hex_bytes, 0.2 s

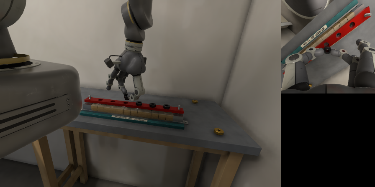R -45 179 478, -12 98 15, -65 -19 74, 17, tips 0 -24 158, 30 95 176, 0 17 160, -30 95 176. Base. Camera 268, 2 33 94, 100 -5 0

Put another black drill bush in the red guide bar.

8307F8828800800800FBD800800800800800800800800800800800800800800800
